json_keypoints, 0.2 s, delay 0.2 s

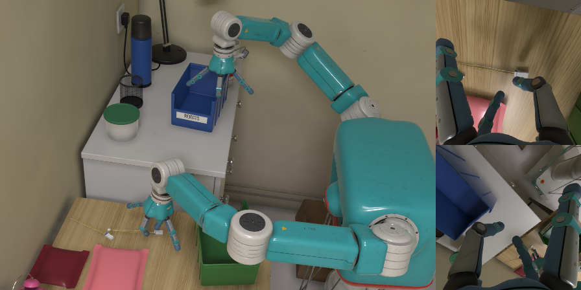R 514 -246 291, 0 0 -100, 0 100 0, 24, tips 0 -18 123, 96 0 109, 0 19 123, -96 0 109. L 640 120 35, 18 2 -98, -53 -84 -12, 24, tips 0 19 123, 96 0 108, 0 -19 123, -96 0 108. Camera 439 1081 1068, 4 -80 -59, -99 -11 9
{"right": {"points": [513.9, -246.1, 411.3, 513.7, -267.8, 291.3, 513.7, -224.2, 291.4], "thumb": [0.0, -18.4, 123.3], "index": [96.3, 0.0, 108.5], "middle": [0.0, 18.6, 123.3], "ring": [-96.3, 0.0, 108.5]}, "left": {"points": [619.1, 117.1, 153.4, 628.6, 101.3, 32.8, 652.2, 138.3, 37.9], "thumb": [0.0, 19.0, 123.1], "index": [96.2, 0.0, 108.4], "middle": [0.0, -18.6, 123.2], "ring": [-96.2, 0.0, 108.4]}}

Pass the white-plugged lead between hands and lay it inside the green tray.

{"right": {"points": [513.8, -245.9, 411.2, 513.7, -267.6, 291.2, 513.7, -224.1, 291.3], "index": [97.1, 0.0, 107.8], "middle": [0.0, 18.9, 123.4], "ring": [-97.1, 0.0, 107.8]}, "left": {"points": [621.4, 107.0, 150.6, 634.1, 88.1, 30.7, 642.1, 131.6, 32.9], "index": [96.7, 0.0, 108.5], "middle": [0.0, -18.9, 122.9], "ring": [-96.7, 0.0, 108.5]}}
